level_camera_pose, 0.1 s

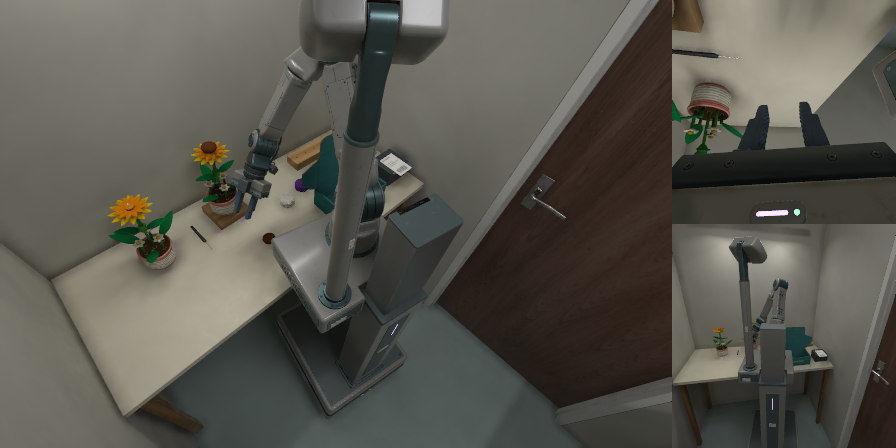R -226 832 663, -29 81 -51, 87 0 -50, 34. Base. Camera 1019, 6 79 61, 100 -8 0
R444708416471581449587500450034 B500500500

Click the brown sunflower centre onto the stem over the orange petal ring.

R452720421477583449591500458034
